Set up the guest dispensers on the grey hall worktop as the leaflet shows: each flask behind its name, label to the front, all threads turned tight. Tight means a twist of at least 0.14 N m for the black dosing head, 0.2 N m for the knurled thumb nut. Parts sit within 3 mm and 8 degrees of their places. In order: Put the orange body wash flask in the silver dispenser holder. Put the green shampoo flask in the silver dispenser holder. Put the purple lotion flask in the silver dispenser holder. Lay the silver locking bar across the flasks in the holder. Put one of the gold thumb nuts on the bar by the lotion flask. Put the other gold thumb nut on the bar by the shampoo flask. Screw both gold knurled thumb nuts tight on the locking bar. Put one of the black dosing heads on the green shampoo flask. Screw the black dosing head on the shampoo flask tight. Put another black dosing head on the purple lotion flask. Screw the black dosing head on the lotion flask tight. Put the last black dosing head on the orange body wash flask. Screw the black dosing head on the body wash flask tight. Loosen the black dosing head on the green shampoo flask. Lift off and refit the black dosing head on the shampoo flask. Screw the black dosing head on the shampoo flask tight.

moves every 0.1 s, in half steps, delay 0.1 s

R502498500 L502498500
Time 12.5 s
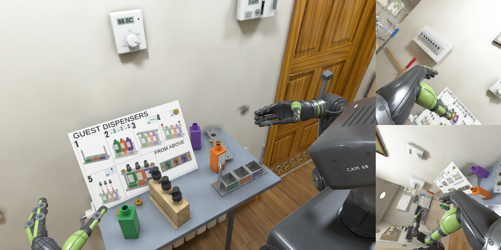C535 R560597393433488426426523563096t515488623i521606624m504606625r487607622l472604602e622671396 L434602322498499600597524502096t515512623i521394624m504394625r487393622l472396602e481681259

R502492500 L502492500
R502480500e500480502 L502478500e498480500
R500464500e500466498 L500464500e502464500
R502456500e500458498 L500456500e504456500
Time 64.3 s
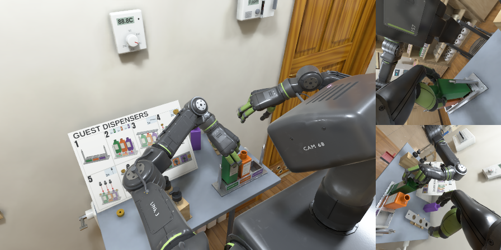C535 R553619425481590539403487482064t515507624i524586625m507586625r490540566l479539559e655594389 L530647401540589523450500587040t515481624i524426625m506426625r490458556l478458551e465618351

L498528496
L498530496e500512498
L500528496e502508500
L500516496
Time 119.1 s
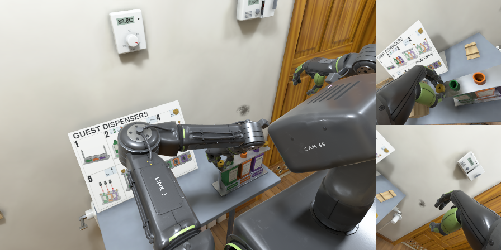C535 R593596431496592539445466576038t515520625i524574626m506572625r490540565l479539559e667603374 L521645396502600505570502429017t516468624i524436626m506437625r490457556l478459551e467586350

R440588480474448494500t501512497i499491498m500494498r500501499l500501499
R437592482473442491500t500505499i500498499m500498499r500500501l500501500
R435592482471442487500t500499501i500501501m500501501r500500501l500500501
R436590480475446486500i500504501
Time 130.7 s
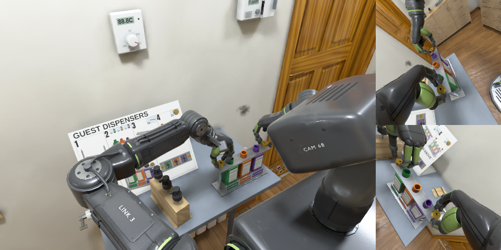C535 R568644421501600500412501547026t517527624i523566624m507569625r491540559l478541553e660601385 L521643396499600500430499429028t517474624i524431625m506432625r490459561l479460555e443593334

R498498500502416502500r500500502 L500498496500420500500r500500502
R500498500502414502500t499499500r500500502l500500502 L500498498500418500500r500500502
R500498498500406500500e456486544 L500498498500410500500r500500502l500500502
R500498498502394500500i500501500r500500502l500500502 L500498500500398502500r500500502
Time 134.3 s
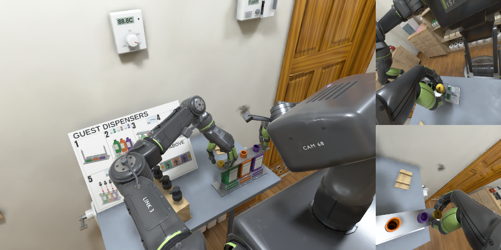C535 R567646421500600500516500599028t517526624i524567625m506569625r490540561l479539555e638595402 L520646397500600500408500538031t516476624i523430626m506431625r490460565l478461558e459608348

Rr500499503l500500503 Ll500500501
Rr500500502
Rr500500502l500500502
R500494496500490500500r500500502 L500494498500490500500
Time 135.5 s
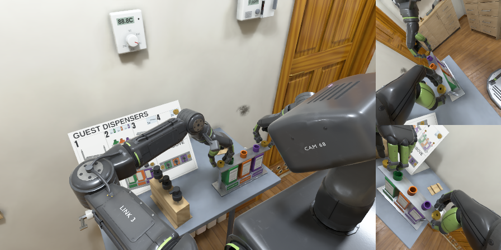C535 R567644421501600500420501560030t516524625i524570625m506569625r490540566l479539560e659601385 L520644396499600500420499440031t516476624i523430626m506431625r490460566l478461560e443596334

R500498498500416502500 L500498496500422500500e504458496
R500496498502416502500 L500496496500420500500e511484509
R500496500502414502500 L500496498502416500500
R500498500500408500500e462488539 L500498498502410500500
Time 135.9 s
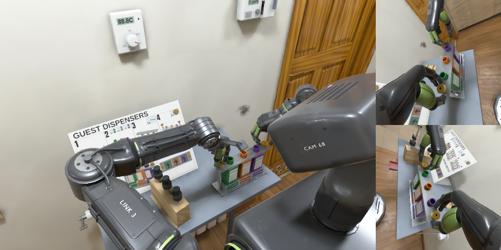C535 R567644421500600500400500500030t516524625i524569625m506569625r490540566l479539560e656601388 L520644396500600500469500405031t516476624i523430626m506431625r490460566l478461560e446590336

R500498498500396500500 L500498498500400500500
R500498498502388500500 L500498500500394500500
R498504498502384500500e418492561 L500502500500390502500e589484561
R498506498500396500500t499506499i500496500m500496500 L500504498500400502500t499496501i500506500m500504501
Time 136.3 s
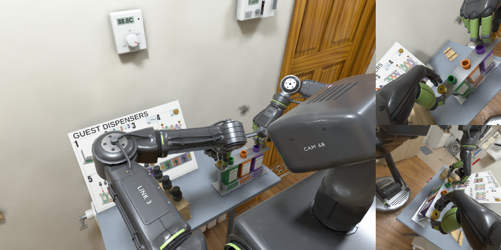C535 R567645422500600500432500427029t516524625i524570625m506568624r490540566l479539560e642599400 L521644397501600500545499411031t516476624i523430626m506431625r490460566l478461560e460585346

R498510498500424500500t499506500m500497501 L500508498500426502500
R498510496500460500500t500505500i500496500m500497501 L500508496500462502500t500496500i500506500m500505500
R501506494502502498500t500503500i500496500m500502501 L499504494500502502500i500502499m500501499
R501504494502542496500t501506498i499497499m500499499r500500499l500500499 L499500494500540500500t501491498i500504499m500503499r500500499l501500499
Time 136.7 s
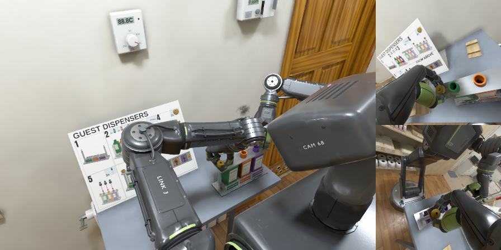C535 R567646422499600499458499409020t515529625i524565625m506564625r490540566l479539560e635599404 L521646397500600500570500428022t515473625i523437626m506436625r490460566l478461560e468586351

R500504496500582496500t502516495i499494498m500495498r500500497l500500497e562500464 L498500496498578500500t501484495i499507497m500507497r500500497l501500497e439498464
R498504496500608498500t503525491i498491497m499490496 L498500496498602500500t502477492i498512496m500510496
R496506498500618498500t506524491r500500497l501501497 L496498496500608498500t502478492i498514496m499510496r500500497l501500497e415516442
R496508498500614496500t507525491i499491498m498489496r500500497l501501498 L496498496500606498500r500500497
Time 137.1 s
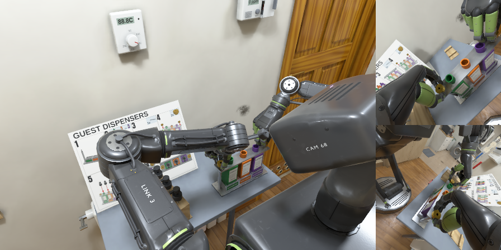C535 R567646421499600500409499459017t513531624i523563624m506563624r491540563l479540557e650600394 L521646396500600500508500400017t516469623i524436625m506438624r490460563l479461556e452588341

R496506496500602498500m499489496l501501498 L496498496500596498500t501480493i498514495l500500498e450508455
R497502494500592500500t503524491i498490497r499500497l500500498 L496498496500586498500i498515495r500500497l500500498
R497504494500586500500i498491497l500500498 L498498496500580498500l500500498
R495504493500582500500r500500497l500500498 L496498496498576498500t500481493r500499497l500499498
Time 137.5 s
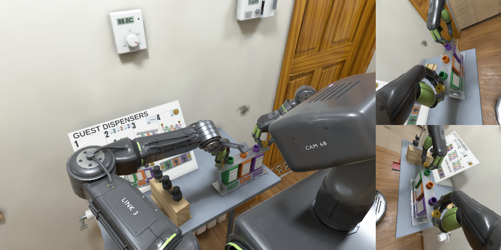C535 R567646421500600500404500528016t515531624i524562625m506562624r490540560l479540554e659601386 L521646397499600500444500417016t516468623i524436625m505438624r491460559l479461554e443591334

R495504493500582500500 L496498498498576498500
R494504495500582500500r500501498l500501498 L498498498500578498500e508572519
R494504495500584498500e475488526 L498496498500580500500t500481493r499499499l500499499e521594528
R494504495498588498500 L496496498498584500500
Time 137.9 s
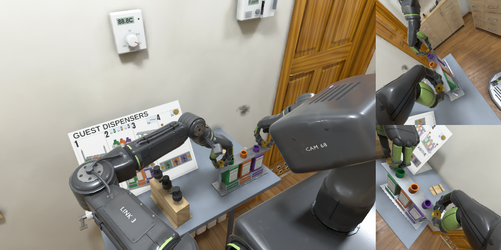C535 R567646421500600500438500579016t514531624i524562625m506562624r490541557l478541552e657600388 L520646397500600501408500461015t517468623i525436626m504439624r490459557l479460552e444605336

R494504495500598500500r500501499 L498498498498592500500
R494504495500604500500t504520493i499494498m500492497e417484569 L500498496498600500500t496487495i497513495m501504497r500499499l500499499e565506554
R494504497500584500500t501508498i500498499m500497499 L501498494498584502500t497495498i499506498m501500499l500500499
R494504497502554500500t500499500i500501500m500501500r500499501 L499498492498556502500t497502501i500501500m500496501r500501500l500501500
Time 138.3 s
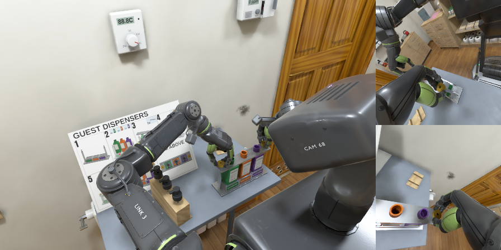C535 R567646422500600499503501600017t513530624i524562624m505562624r490542557l478541551e643596400 L520646398501600501403501525014t521466623i525433626m504442624r490458556l478458551e456609346

R496498496502514500500t501498500i500504500m500503500 L499494490498514504500t498504501i500499500m500495501r500501501l500501501
R497492494500476500500t502496500i500506500m500505500 L499490492500476504500t499505500i500497500m499495500
R499488494502438500500i500504500 L499488492500440504500t499506500i499496499m501493500r500500503l501501503e457486468
R499488494502410502500i500501500 L499488492500414502500t498505500i499498499m501493500r500501504e444476457
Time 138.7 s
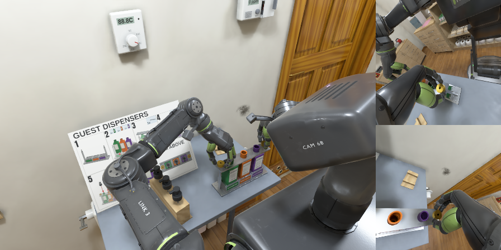C535 R566645421501600499488501599026t514526624i524567624m505568624r490541557l478541551e646597397 L520645397500600500401500512025t518472624i525430626m504434625r490459558l478460553e453608344

R502490496502402502500t500498500i500500501r500500502l500499501 L501492494500408500500t498503501m502494501e448472455
R502492498502406502500t501498500i500501501m501501501l500499503 L502496496500412500500i500501500m502498500r500500505l500501505e458460458
R502496500502412504500i500502501r500500504l500499503 L502498498500416500500t499501500i500501500r500500504
R500498500502416504500r500500504l501498503 L500500496500418498500t499501500m501501500r500499503
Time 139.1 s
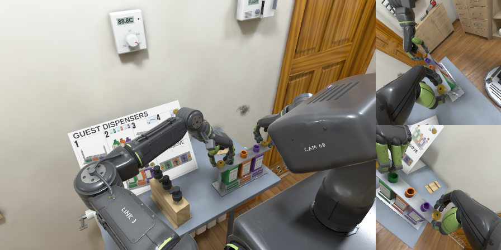C535 R567645421501600499426501568029t514524624i524568625m506569625r490541560l478540554e658601386 L520644397499600500415499448030t516475624i524430625m506429625r490460564l478461558e444600335

R500496500502418502500l501499505 L498498496500420498500r500500502e497448488
R500496498502418502500i500501500r500500502 L498498496500420500500l501500501e510440499
R500496498502416502500m500501500r500500502 L500498496500420500500
R502496500502414502500r500500502l500500502 L502498496502418500500
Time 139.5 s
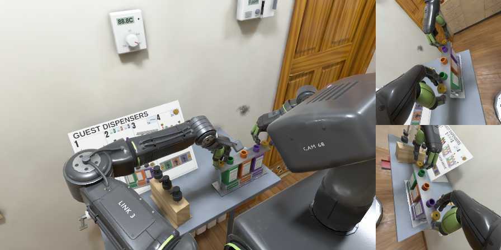C535 R567644421500600500401500511030t515524624i524569625m506569625r490540564l479539559e658602387 L520644396500600500459500409031t515476624i524430625m507430625r490460566l479461559e445589334

R500500498500406500500r500500502l500500501 L500498498502410500500e549468537
R500498498500394500500 L500498500500400500500
R498500498502386500500e422490563 L500500500500392500500
R498504498502384500500i500499500 L500502500500390502500t500499500m500501500
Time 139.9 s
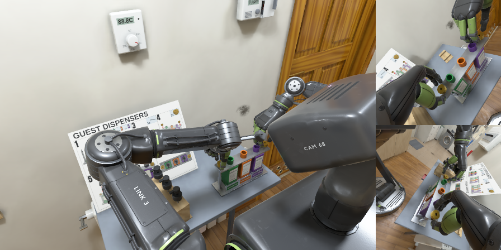C535 R567645422500600500421500438030t515524624i524569625m506569624r490540565l479539560e645600398 L521644397501600500531500405031t515476624i524430625m507430625r490460566l479461560e457583344

R500506498502404500500t500504500i500495500m500497501 L500506498500408502500t500495500i500504500m500505500e582494548
R498512496500434498500m500498501 L500508496500436502500
R499510494500474498500i500495500m500497501 L501506494500474502500t500495500i500504500m500505500
R500504496502514498500t500503501i500496500m500503501 L499502494500512500500t500501500i500505500m500504500
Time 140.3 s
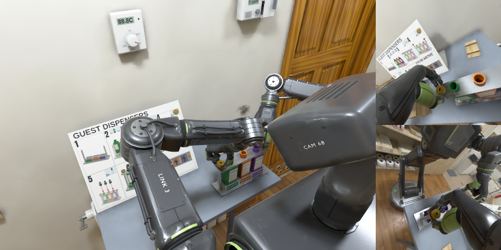C535 R567646422499600499461499408022t515527624i524565625m506564625r490540566l479539560e634600405 L521646397500600500572500430023t515473625i524434625m507435625r490460566l479461560e469583351

R500502496502556496500t500503501 L498500496498552500500t500496499i499501500m500501500
R500502496500592496500t500504500i500499500e568500458 L498500498498588500500t501489497i499503499m499503498r500500498l500499498e431504461
R496502498500612498500t501509497i499495498m499495499r500500499l500500499 L498500496498606498500t502482495i499507498m499506497r500500497l501500497
R492504501502618498500t502517494i498491497m497490497r500500497l500500497 L496500496500608498500t502481494i499510497m499509496r500500497l501500497e417522444
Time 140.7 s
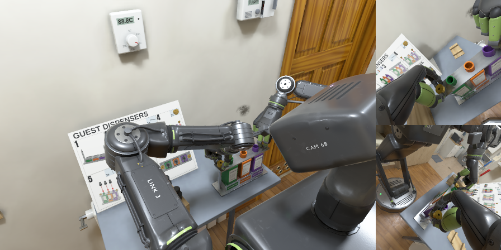C535 R568646420500600500416499445018t515531624i524561625m508566625r490540565l479539559e648601396 L521646396499600499522500403018t516468624i524435625m506436625r490460564l479461558e456584343

R492508503500612498500t502521492i498489496m497487496l501500497 L496500498500602498500t501481493i498512496m500511495r500500497l501500497e435512448
R493508505500598498500t500521492r500500497 L498500498498592498500i498513496m500512495r500500497
R498506504500590500500t498522492m499487495r499500497l501501498 L498500498498584498500r500500497l500500498e467514471
R498504504502586500500t496521492i499493498l500500498 L498498498498578498500i498513495r500500497l500500498
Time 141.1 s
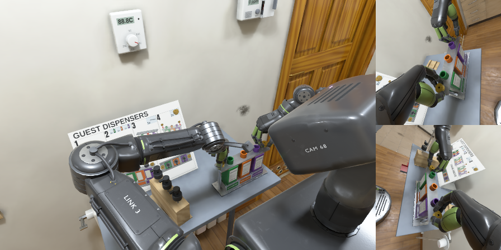C535 R567646420500600499401500517012t520533623i523557624m505563624r490540561l479539556e658602386 L520646396499600500453500412016t516467623i524435625m506436625r490460560l479461555e445587334

R500504504502580498500t495521492r500500497l500500498 L498498498498574498500l500500498
R500504502500578498500t494520492m500489496l500500498 L498498498498574498500t500482493r500499498l500499498e491560505
R500506502500584498500t493518493i499494498m500490496r500501497l500501498 L500498498500578498500e506586521
R502506502500588498500t493516494i499496498l500501498 L498496498500582500500
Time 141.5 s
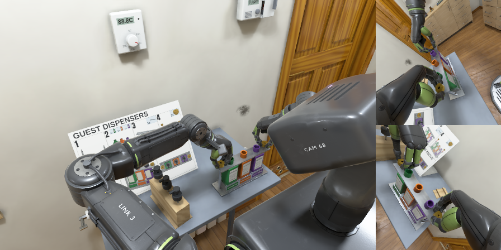C535 R566646420500600499429500570012t518533623i523556624m506563624r490541558l479540553e658602387 L520646397500600501413500451016t516467623i524435625m505437624r491459558l479460552e444599335

R504506502500594498500t494515495i500498499m500491497l500501498 L498496498498588500500t499482493r499499499l500499499
R504506502500604498500r500501499 L500498496498598500500i497515495m501508496e555542551
R504504500500602498500t497510497m500493498 L503498494498598500500t496490496i498511497m501503498
R506504499500578498500t500503499i499500500m500498500l500500501e429482550 L503498492498576502500t498498499i500504499m500499500r501500500l500501500e556502543
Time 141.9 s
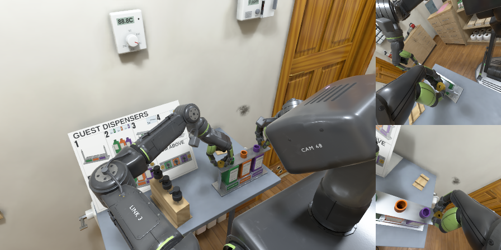C535 R565646421499600499493501600013t516532624i523556623m506564624r490542557l478541551e645599399 L520646398502600501401501516013t521465623i524431625m504442623r490458557l478459551e454609345

R506504497500548498500t501499500i500502500m500501500r500499501 L503498490498550504500t497502501i501500500m500495501r501501501l500501501
R505504494502524498500t500497500i500504500m500504500 L501498488498526504500t498504501i500498500m500493501
Rt499495500i500508501m499505500r500499501 Lt499504500m500494500
Rt498494500i500510501m500506500r500500502l501499504
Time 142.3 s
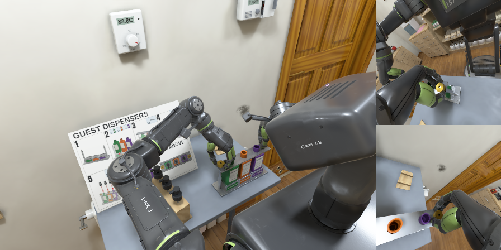C535 R566647422500600500516500599022t517528624i523561624m506568624r490541558l478541552e639597402 L520646397501600500408501538022t519469624i524429626m504435625r491459558l478460552e459608348

Rt498495500i500510501m500502500r500501504l500499503 Li500502500
Rt498498501i500507501m501500501r500500504l500500503 L498498498500500502500
Ri500502501l500500503
R498494498500488500500i500499500r500500502l500500502 L498496498500488500500
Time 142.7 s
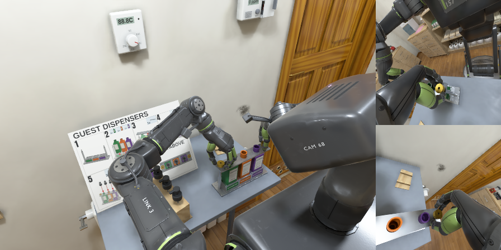C535 R566647421500600500516500599032t515524624i523571625m506570625r490541562l478540557e639597402 L520646397500600500408500538023t518470623i524431626m504433624r491459558l478460552e459608348

R500488496500470500500r500500502l500500502 L498490496500470500500
R501486494500442500500 L501488494500442500500
R501488494500414502500r500500502l501500501 L501488494502416500500m500501500e440480454
R501490494502402502500 L501492494502408500500
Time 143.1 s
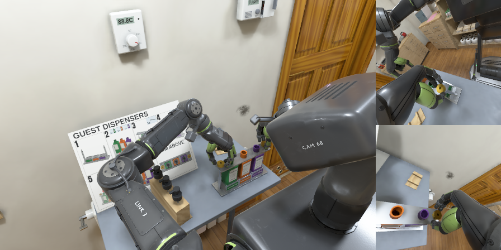C535 R566645421501600499474501597031t515524625i523569625m507570626r490541564l478540559e650599395 L520644397500600500400500498023t518470623i524431626m504434624r491459558l478460552e450606342

R502492496502406502500r500500502l501499501 L501496494500412500500e458454458
R502496500502410502500 L500498496500414500500
R500496502502414504500 L498498498500416498500
R500496500500416504500 L498500496500420498500t499502501m501499500r500500501l501500501
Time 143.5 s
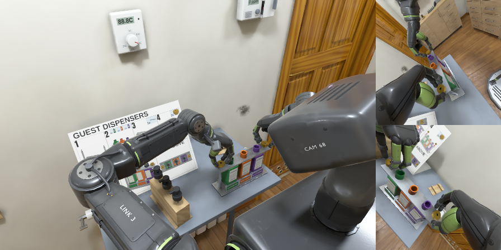C535 R567645421501600500418501558031t515524625i523569625m507570626r490541566l479539560e659602385 L520644397499600500422500437023t518470623i524431626m504434624r491459558l478460552e443595334

R500496498500418502500 L500498496500422500500t498504501m501498501r499500504l501501504e506470501
R500498498502416502500 L502498496500420500500m501497501r499501504l500501503e515486513
R502498500502412500500 L502496498502416500500r500502503
R502498500502404500500e458494542 L500496498502408500500t499502500i499499500m501499500r500500502l500500502
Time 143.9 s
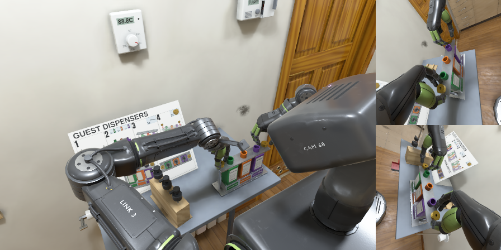C535 R567645421501600500400501497031t515524625i523569625m507570626r490541566l479539560e656602389 L521644396500600500472500404028t517474624i524431626m505431625r490461562l478461555e446590336

R500498498502394500500 L500498498500398500500t499502500m501499500r500500502
R498498498502388500500i501501501 L500500500500392502500r500500502
R498504498500384500500e414494562 L500502500500390502500t499501500r500500502l501500502e593486561
R498508498500400500500t500506500i500496500m500495500 L500506498500404502500t499496500i500506500m500505500r500499502l500500502
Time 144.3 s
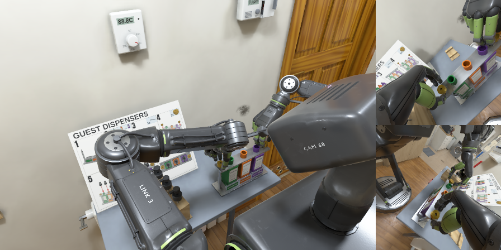C535 R567645422500600500435500424030t515524625i524570626m506567625r490541566l479539560e641601401 L521644397501600500548500412030t516476624i524430626m506430625r490461565l479461558e461585347

R498512496500430500500i500494500m500496501 L500508496500432502500l500500502
R498510496t500506500i500494500m500496501 L499508494i500506500m500505500
R500504496502510496500t500502499i500499500m499500500 L498502496500510502500t500499500i500501500m500501500
R500502496502552496500t501511496i499496498m500496497r500500498l500500498 L498500496500550500500t501491498i499504498m500503498r500500499l500500499
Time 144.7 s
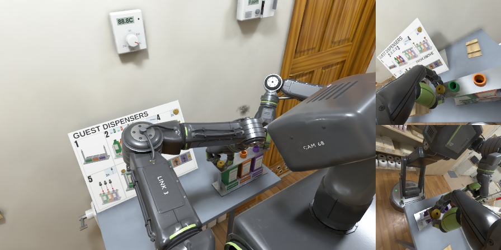C535 R567646422499600499457499410021t515528625i524565626m506564626r490541566l479539560e635601405 L521646397500600500569500427022t515473624i524436626m506436625r490460566l479461560e468586351

R500502496500590498500t502520493i498492497m499492496r500500497e568500458 L498500496498584500500t502482495i499509497m500507497r500500497l501500497e433498462
R498502496500610498500t503524491i498490496m499489495l501500497 L498500496498604500500t502477492i498512496m500510496
R494504499502618498500t505523492i499493498r499500497 L496498496500610498500t501480493r500500497l501499497
R492508501500614496500t506523492m498487495r499500497l501500497 L496500496500604496500t502480493i498515495m499512495r500500497e433516446
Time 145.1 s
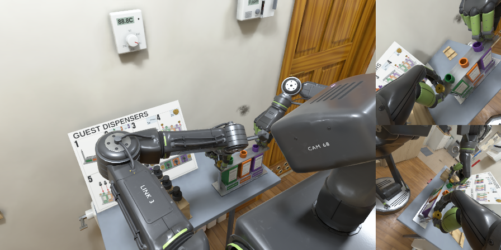C535 R568646421499600499408499462016t514531624i523560624m508564625r490541563l479539557e651602394 L521646396499600500504500400017t516468623i523435625m506437624r490460563l479461556e451589341

R494508501500602496500r500500497 L496500496498594498500i498516495r500500497l500500498e454500456
R496504500500592498500r500500497l500500498 L498498496498584498500t501480493r500500497l500500498
R498504498502586500500t499523491r500501497l500500498 L498498496500580498500r500500497l500499498
R496504498502582500500 L496498496500578498500
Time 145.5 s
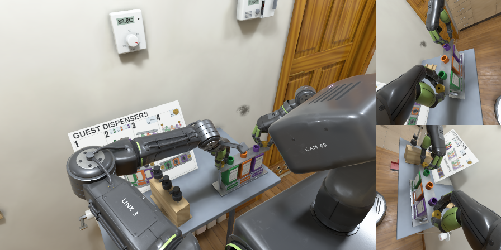C535 R567646421500600499405500531016t518531624i523561624m507563624r490541559l479539554e659603386 L521646397499600500442500418016t516468623i524436625m505438624r490460559l479460554e444591334

R496504498500582500500r500501498l500501498 L498498498500576498500r500499498l500499498e495552506
R496504498500584498500 L498498498498580500500e512582523
R496504498500588498500e473488530 L496496498498584500500e525588532
R498504498500594498500m499488495r500501499l500501499 L496498498498588498500t499481493r499499499l500499499
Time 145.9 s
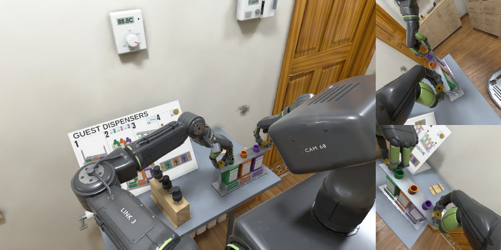C535 R567646421500600499442501581016t517531624i523560624m507563624r490541557l479540552e656602388 L520646397500600500406500465015t518467623i524435626m504440624r491459557l479459552e445606337

R498506498500602498500 L498498496500598500500t496482493m501508496
R498504498500600500500t499515495i500496499m499492497 L501498494500598502500t496489496i498512496m501503498e563500552
R498504498502576500500t500504499i500499500m500498500r500499500l500499500 L501500492498576502500t498498499i500504499m500499500r501500500l500501500
R498502496502544498500t500499500i500502500m500502500r500499501l500499501 L499498490498544504500t498503501i500500499m500495501r501501501
